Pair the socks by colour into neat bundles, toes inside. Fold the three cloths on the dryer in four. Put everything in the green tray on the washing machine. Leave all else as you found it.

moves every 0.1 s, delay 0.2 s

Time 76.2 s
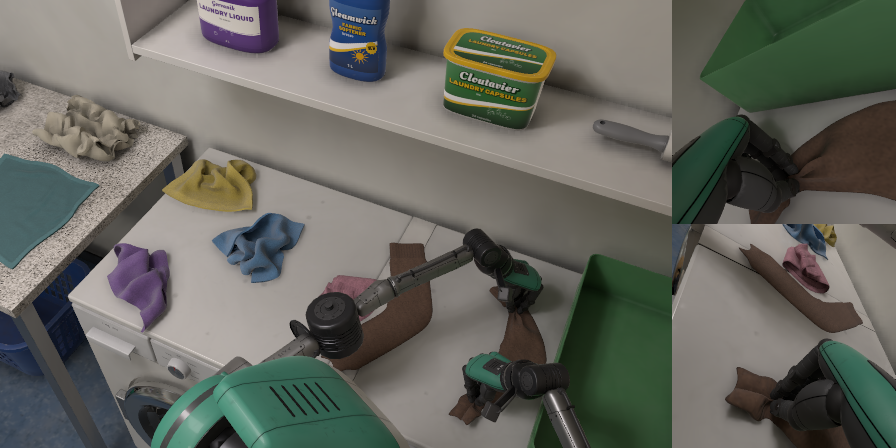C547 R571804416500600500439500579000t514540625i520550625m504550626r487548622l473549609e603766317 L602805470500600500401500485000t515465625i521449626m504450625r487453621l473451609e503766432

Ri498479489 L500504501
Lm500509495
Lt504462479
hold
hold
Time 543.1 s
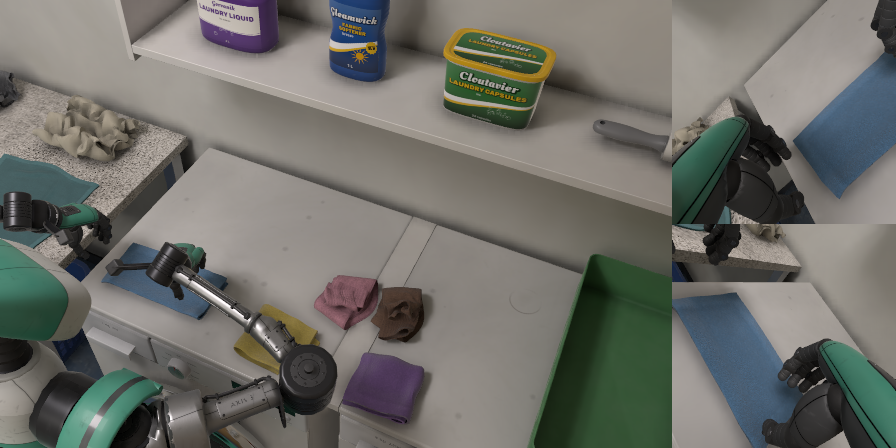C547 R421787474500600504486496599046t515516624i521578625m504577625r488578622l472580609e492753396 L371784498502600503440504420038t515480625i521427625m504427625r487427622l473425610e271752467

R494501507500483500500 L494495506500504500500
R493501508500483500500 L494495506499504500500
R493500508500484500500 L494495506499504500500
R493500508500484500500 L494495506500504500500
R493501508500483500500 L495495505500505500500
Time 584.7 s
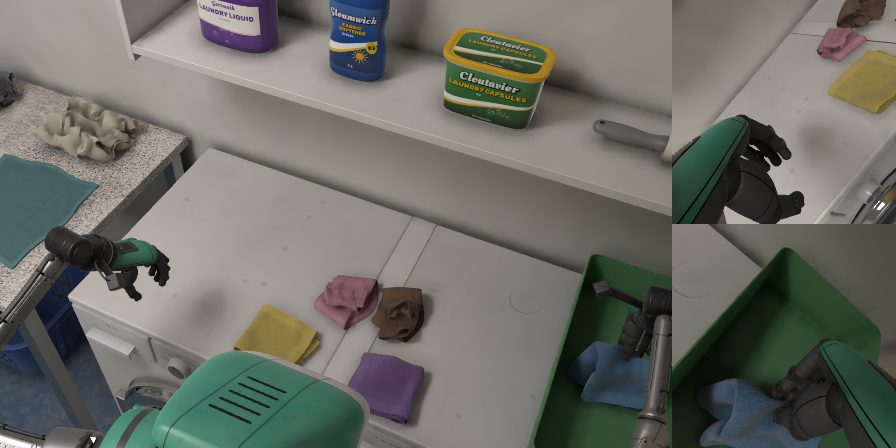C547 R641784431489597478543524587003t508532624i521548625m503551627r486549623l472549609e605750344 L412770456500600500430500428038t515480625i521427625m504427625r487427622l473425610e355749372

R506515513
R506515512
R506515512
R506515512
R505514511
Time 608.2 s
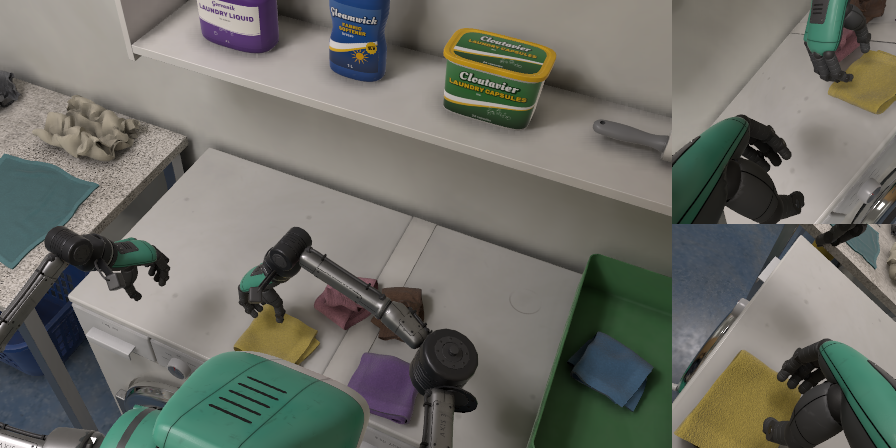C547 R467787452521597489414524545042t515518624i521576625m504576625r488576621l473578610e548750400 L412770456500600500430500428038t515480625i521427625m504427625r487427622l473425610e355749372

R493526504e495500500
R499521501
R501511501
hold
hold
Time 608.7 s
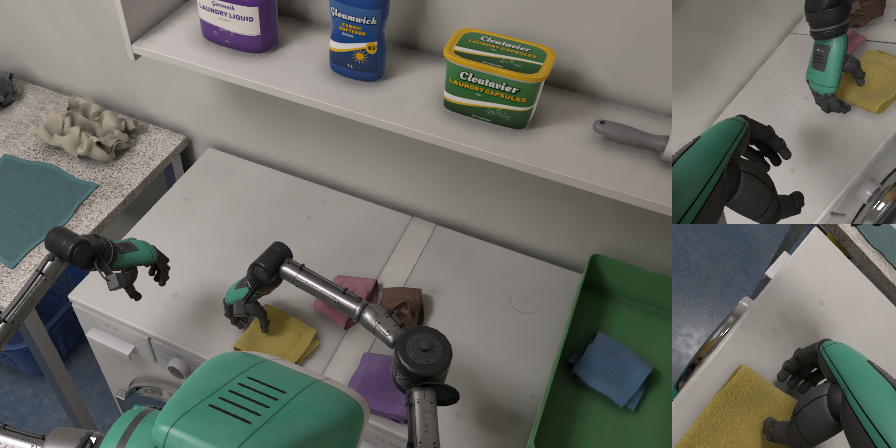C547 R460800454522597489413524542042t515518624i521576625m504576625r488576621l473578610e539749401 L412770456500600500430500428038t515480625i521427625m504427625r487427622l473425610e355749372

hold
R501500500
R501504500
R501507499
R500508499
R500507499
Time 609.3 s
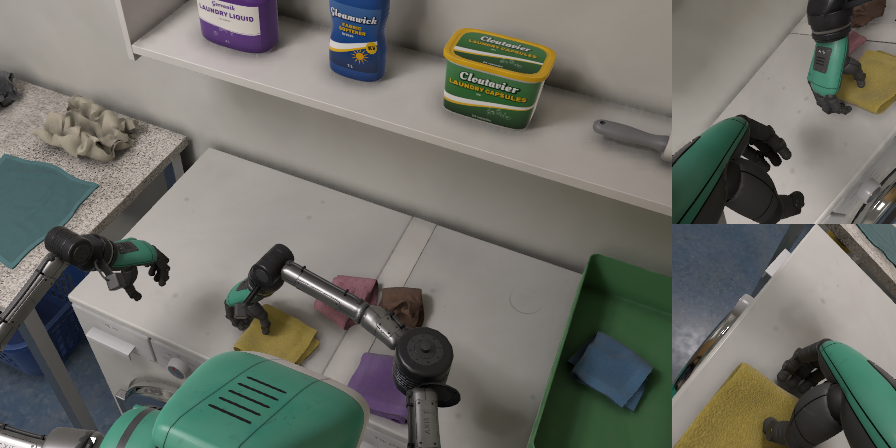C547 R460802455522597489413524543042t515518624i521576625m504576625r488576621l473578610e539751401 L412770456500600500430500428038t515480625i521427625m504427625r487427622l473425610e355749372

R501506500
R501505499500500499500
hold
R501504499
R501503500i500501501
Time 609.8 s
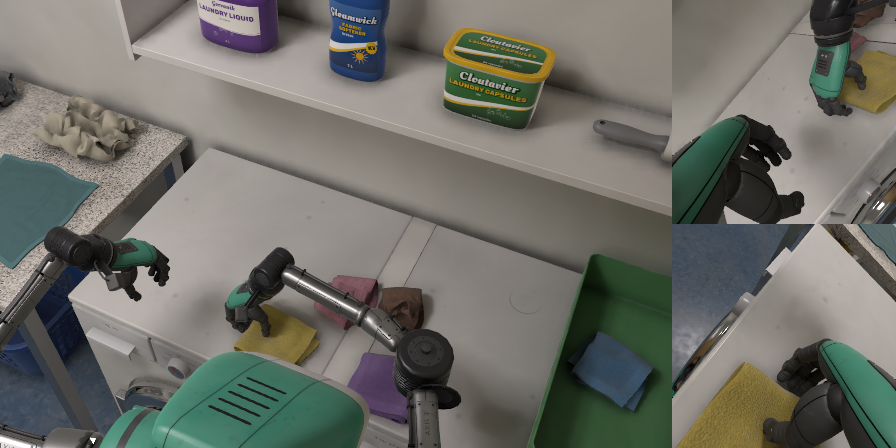C547 R460803455521597490413523543042t515517624i521575625m504575625r488576621l473578610e539751401 L412770456500600500430500428038t515480625i521427625m504427625r487427622l473425610e355749372

hold
Rt501501500i500502501
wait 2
R502503499t500506500i500495500m500495500r500495500l500497500
hold
R503502499i500494500m500495500r500495500l500496500
R503501498t500505500i500494500m500495500r500495500l500496500
R503501498t500505500i500495500m500495500r500495500l500496500
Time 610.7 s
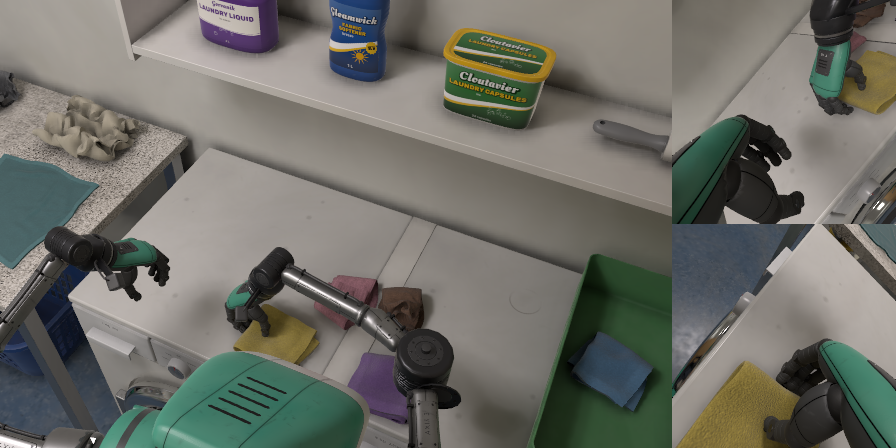C547 R460803454522597490413524543035t515521625i521571625m504571625r488571621l473575610e540751401 L412770456500600500430500428038t515480625i521427625m504427625r487427622l473425610e355749372

R503501498t500505500i500494500m500495500r500495500l500496500
R503502499t500505500i500494500m500495500r500495500l500495500
R503502499t500506500i500494500m500495500r500495500l500495500
R503501499t500506500i500494500m500494500r500495500l500494500
R503501499t500506500i500494500m500494500r500495500l500494500
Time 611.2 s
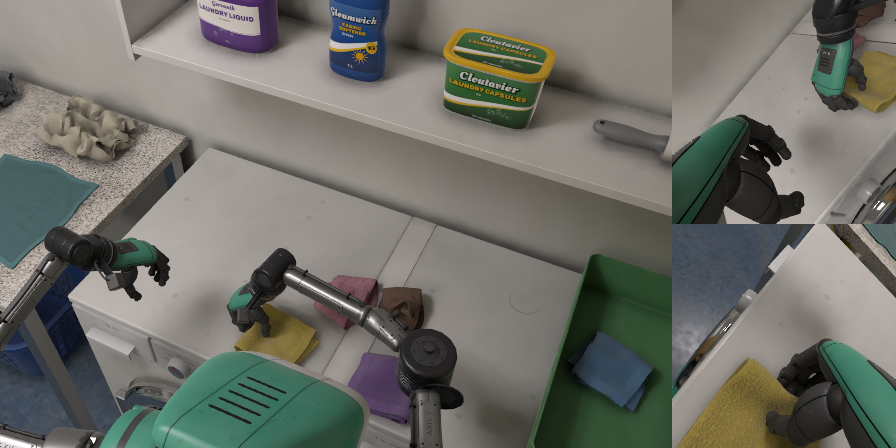C547 R462803454522597490413524543023t515526625i521563626m504564626r488565621l473569610e541751401 L412769456500600500430500428038t515480625i521427625m504427625r487427622l473425610e355749372

R503502499t501507499i500493499m500494499r500495500l500494500
Ri500492499m500493499r500495500l500494500
Rt500504499i500492499m500493499r500495500l500494500
Ri499497499r500495500l500494500
Rm501493499r500495500l500494500
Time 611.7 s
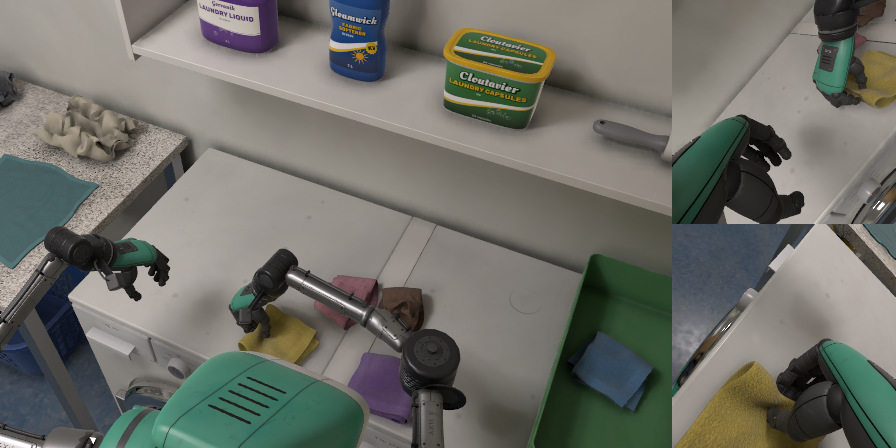C547 R462803453522597490413524543013t515529625i522557626m504557626r488557622l473560610e542751401 L412769456500600500430500428038t515480625i521427625m504427625r487427622l473425610e355749372

Rm501494499r500495500l500494499
Ri500498499m500493499r500495500l500495499
Rt500510498i500495499m500498499r500496500
Rt501517496i500492497m500496497
Rt502523493i499489496m501494496
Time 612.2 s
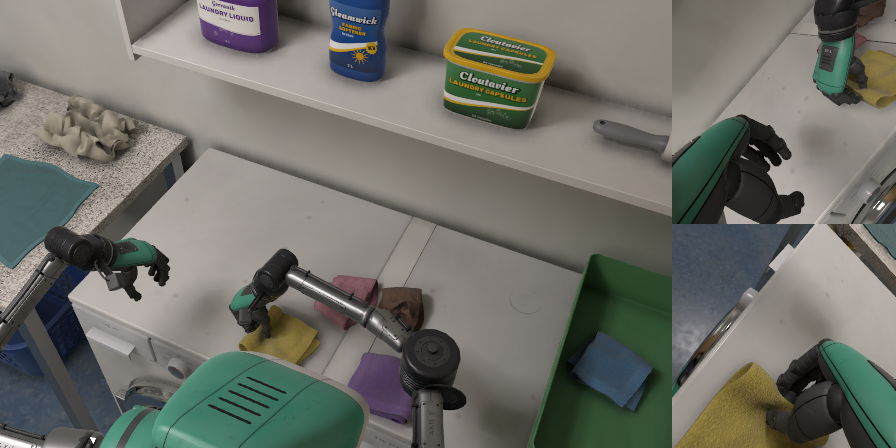C547 R463803453522597490413524543012t515527625i521555626m504552627r487550622l472550609e542751401 L412770456500600500430500428038t515480625i521427625m504427625r487427622l473425610e355749372

Rt502523493i499489496
hold
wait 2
R501496499t501521493i500489496
R501490498
R503481497i499489496
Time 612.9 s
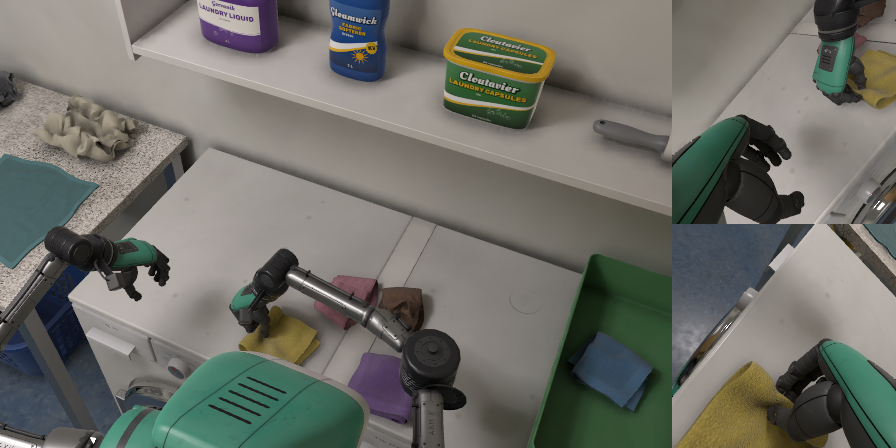C547 R463803453522597490413524543006t516531625i521553626m504552626r487547622l473549609e542751401 L412769456500600500430500428038t515480625i521427625m504427625r487427622l473425610e355749372

R505473497500500501500m500493497
R509466496500501502500
R512463493
R515462492500502502500e517482495
R518463491501503502500
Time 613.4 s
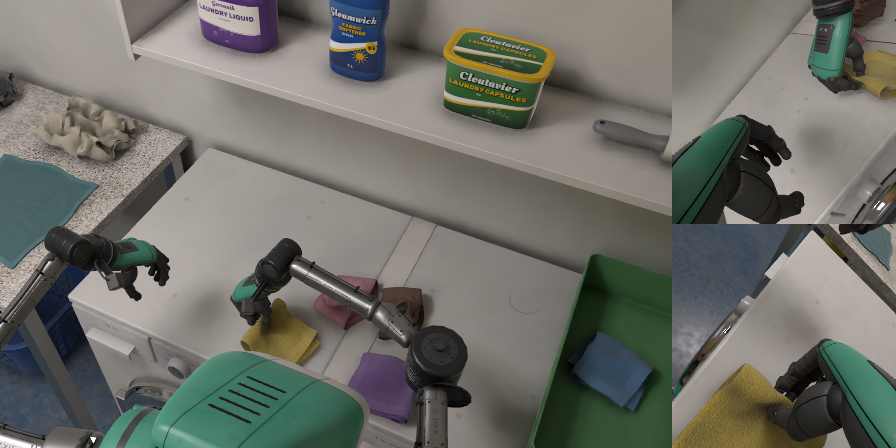C547 R465793452521597490413523543005t515532625i521552626m503551625r487547622l473549609e545747401 L412770456500600500430500428038t515480625i521427625m504427625r487427622l473425610e355749372

R520465490501504502500
R521465490501504502500
R523465490501505502500i499489496
R525465490501506503500
R527468489501507502500e525487486
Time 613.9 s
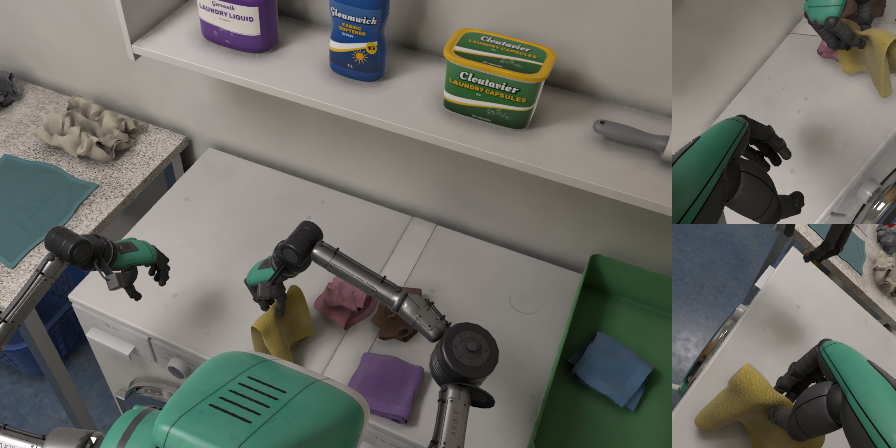C547 R474775448517598490414519548005t515532625i521552626m503551625r487547622l473549609e555740397 L412769456500600500430500428038t515480625i521427625m504427625r487427622l473425610e355749372

R528470489501508502500t502521493e526487484
R529475489501508502500e526489483
R530480488501508502500
R531483488501508501500
R533486488501509501500
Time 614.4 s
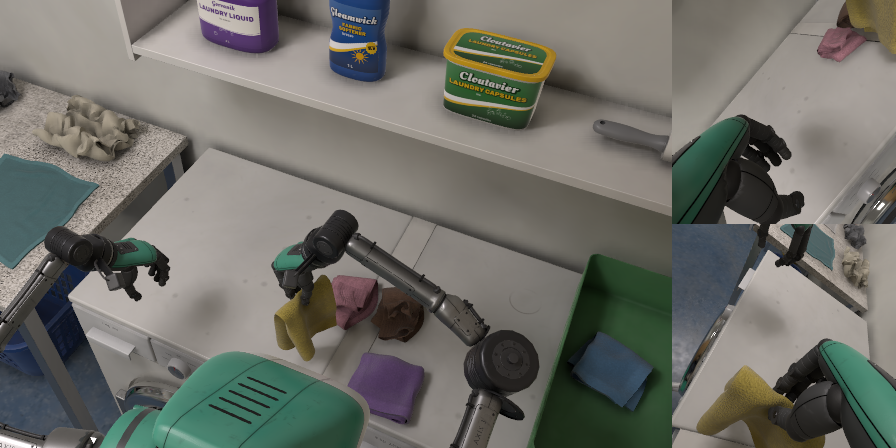C547 R487760443511599491420514559005t514532625i521552626m503551626r487547622l473549609e568734390 L412770456500600500430500428038t515480625i521427625m504427625r487427622l473425610e355749372

R534487488501509501500
R536488487501509501500
R537489486501509501500
R538489486501510501500e525499473
R539490486500510501500e524499471
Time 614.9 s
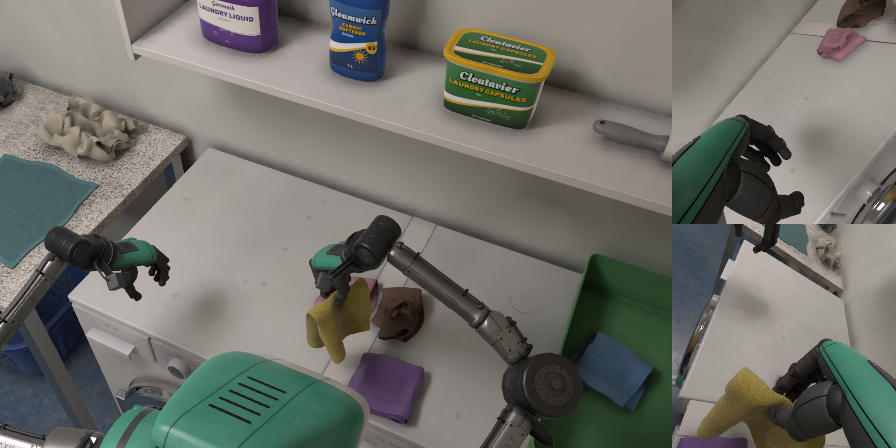C547 R503753437508599492430511571004t514532625i521552626m503551626r487547622l473549609e582733380 L412770456500600500430500428038t515480625i521427625m504427625r487427622l473425610e355749372

R539491486500510501500
R539492486500510501500
R540493485501511500500
R540493485501511500500
R540493485501511500500
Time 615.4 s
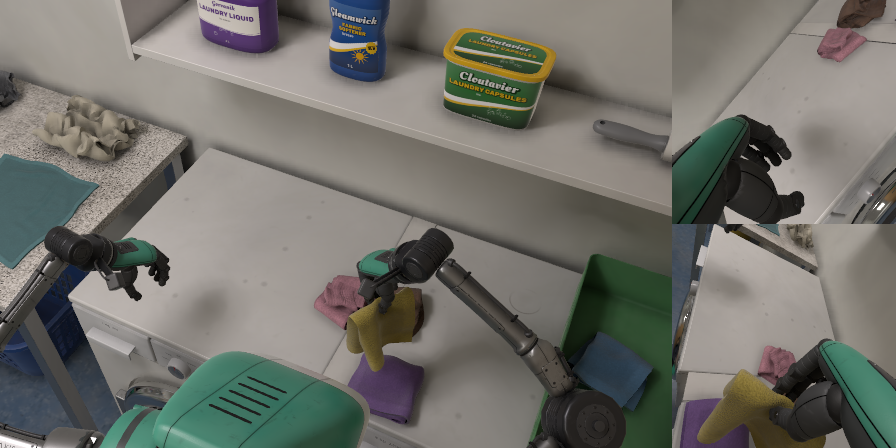C547 R523748430504600493443508582004t513532624i521552626m503551626r487547622l473549609e594735365 L412769456500600500430500428038t515480625i521427625m504427625r487427622l473425610e355749372

R539494485500511500500
R538495485500511500500e511503470
R537495485500511500500e510503470
R537495485500512500500
R537496485500512500500
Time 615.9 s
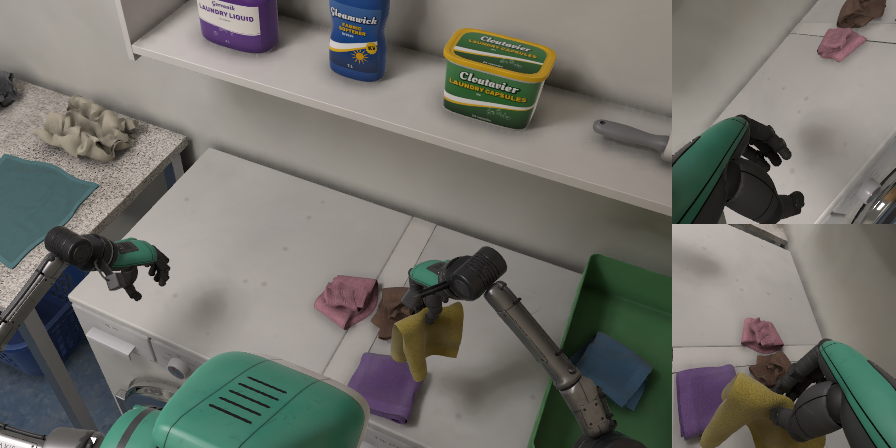C547 R543745423502600494460506591004t512532624i521552626m503551626r487547622l473549609e602738350 L412770456500600500430500428038t515480625i521427625m504427625r487427622l473425610e355749372

R538496485500512500500t505521494
R538496485500512500500
R538496485500513500500m502493497
R538497484500513500500m502492497
R538497484500513499500t505521493i499488495
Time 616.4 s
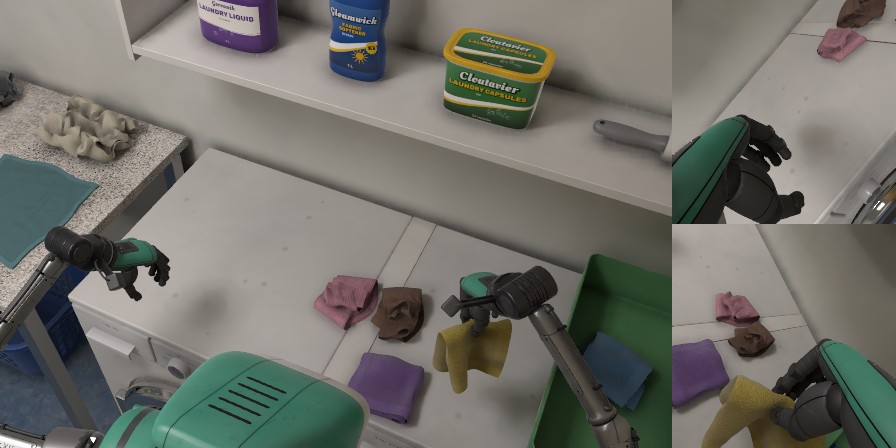C547 R562743415500600494480506598004t512532625i521552626m503552626r487548622l473549609e605741336 L412770456500600500430500428038t515480625i521427625m504427625r487427622l473425610e355749372

R538498484500512499500
R537498484500512500500
R537498484500512500500
R537499483500512500500
R537500483500512499500
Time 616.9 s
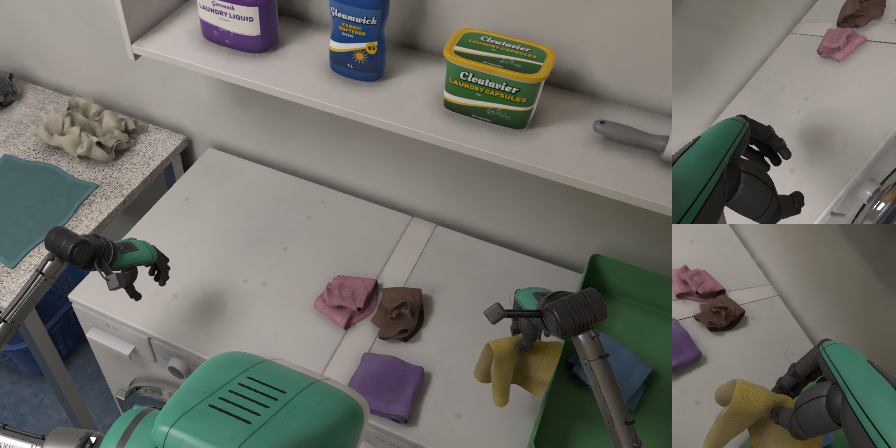C547 R583742407499600495504505600004t511533625i521552626m504552627r487548622l473549609e606745322 L412770456500600500430500428038t515480625i521427625m504427625r487427622l473425610e355749372

R537500483500512499500
R537500484500512500500
R537501484500512500500
R537502483500512500500i499489496
R536502483499511500500
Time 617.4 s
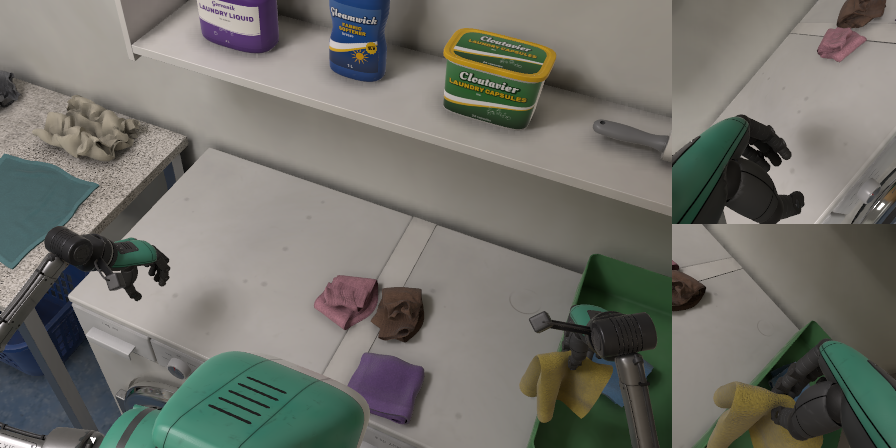C547 R600742399498600496522505597004t511533625i521552626m504552627r487548622l473549609e605747315 L412770456500600500430500428038t515480625i521427625m504427625r487427622l473425610e355749372

R533502484499510500500e498505491
R528502486500509499500t506521493e500506493
R522501489500507499500
R515500493500505500500
R508500496
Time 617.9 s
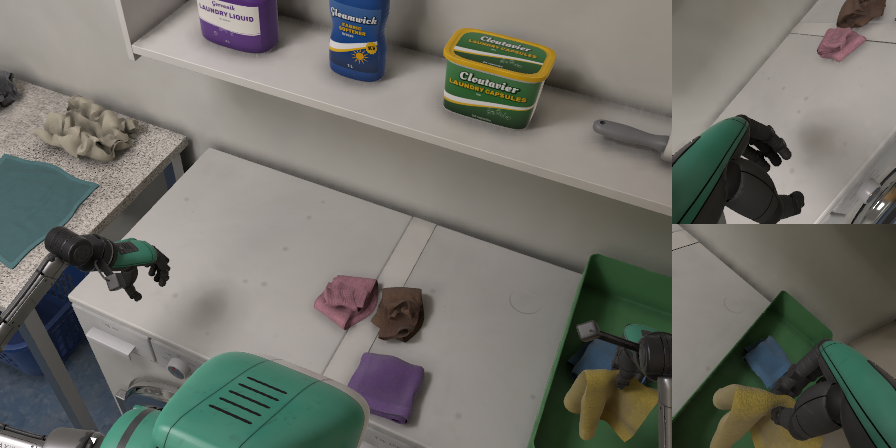C547 R617743391497600495540505592004t511533625i521551626m504552627r487548622l473549609e604750309 L412770456500600500430500428038t515480625i521427625m504427625r487427622l473425610e355750372

hold
R500500500500500499500
hold
hold
hold
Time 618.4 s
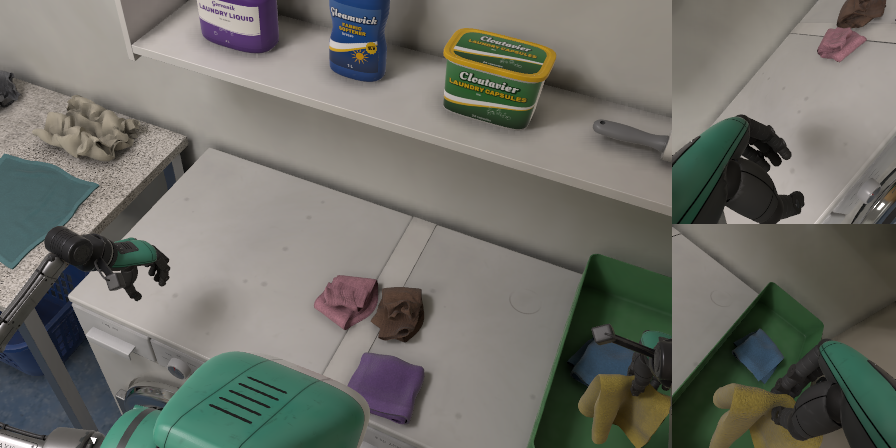C547 R621743390498600496544505590004t511533625i521551626m504552627r487548622l473549609e604751308 L412770456500600500430500428038t515480625i521427625m504427625r487427622l473425610e355750372

hold
hold
hold
hold
hold
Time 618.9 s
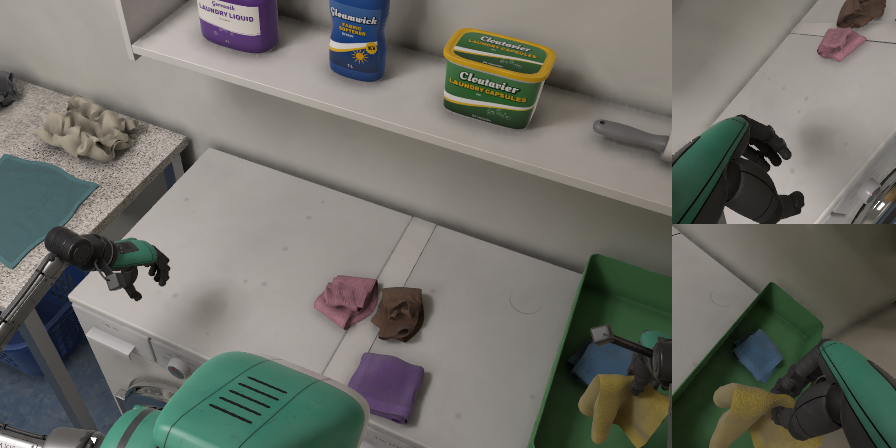C547 R621743390498600496544505590004t511533625i521551626m504552627r487548622l473549609e604751308 L412770456500600500430500428038t515480625i521427625m504427625r487427622l473425610e355750372

hold
hold
hold
hold
hold
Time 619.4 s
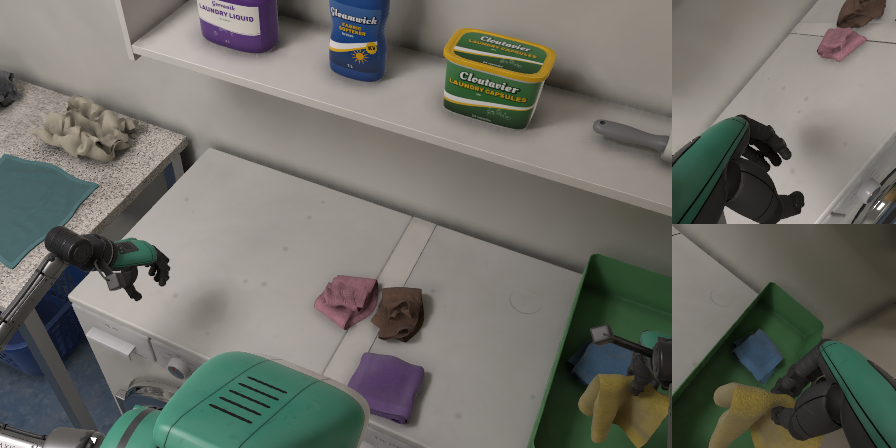C547 R621743390498600496544505590004t511533625i521551626m504552627r487548622l473549609e604751308 L412770456500600500430500428038t515480625i521427625m504427625r487427622l473425610e355750372

hold
hold
hold
hold
hold
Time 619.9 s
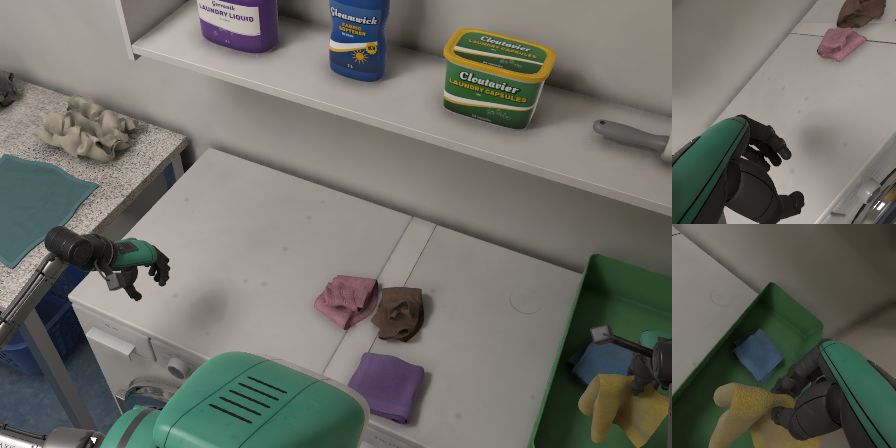C547 R621743390498600496544505590004t511533625i521551626m504552627r487548622l473549609e604751308 L412770456500600500430500428038t515480625i521427625m504427625r487427622l473425610e355750372

hold
hold
R500502500
R499505499
R499509499499501500500
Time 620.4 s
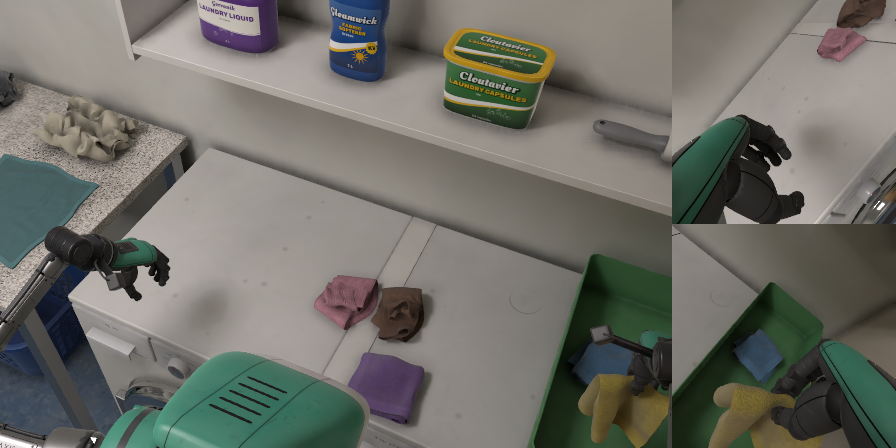C547 R621743390498600496544505590004t511533625i521551626m504552627r487548622l473549609e604751308 L412770456500600500430500428038t515480625i521427625m504427625r487427622l473425610e355750372

R499513498
R499516498498500501500
R499518498
R499519499498500501500
R499519499498501501500
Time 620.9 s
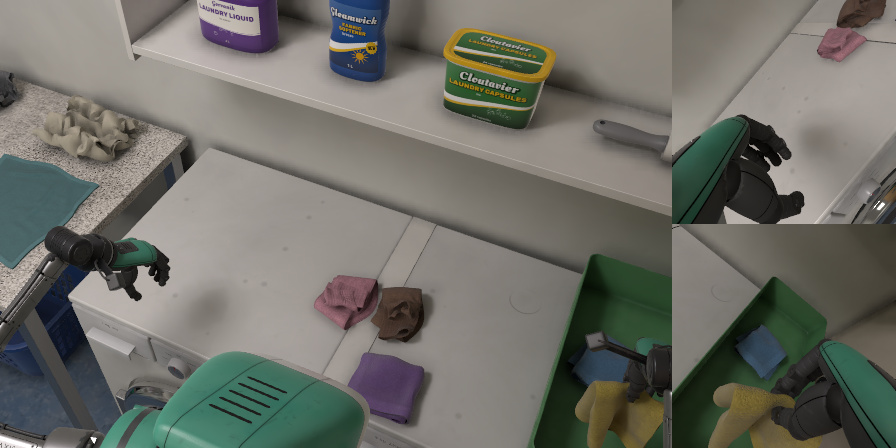C547 R621749389497600494544507590004t511533625i521551626m504552627r487548622l473549609e603752304 L412770456500600500430500428038t515480625i521427625m504427625r487427622l473425610e355750372

R499519499498501501500
R500519499498500501500
R500520499498500501500e498505494
R500519500498500501500t506522493e498505495
R500520501498500501500e498503495
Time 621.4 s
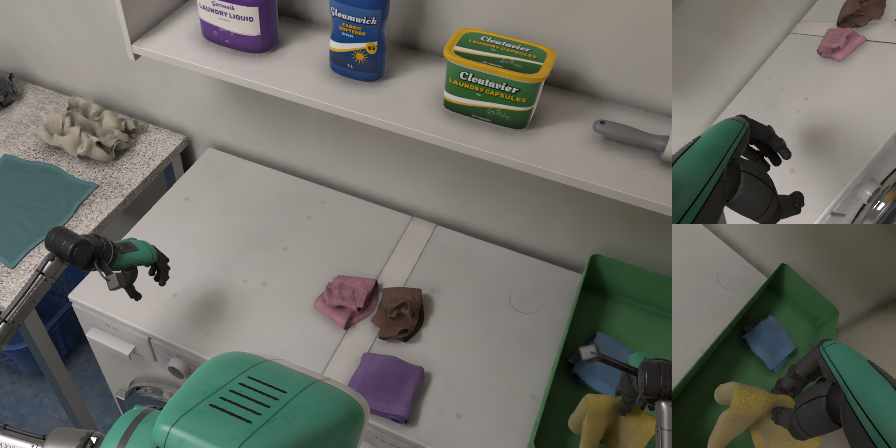C547 R620758388496599491544510589004t511533625i521551626m504552627r487548622l473549609e601753301 L412770456500600500430500428038t515480625i521427625m504427625r487427622l473425610e355750372

R501520501497500501500m500491495e499502497
R500520501497500501500
R500519500497500502500i499489496
R500518500496500502500m501491496
R502516502496501502500
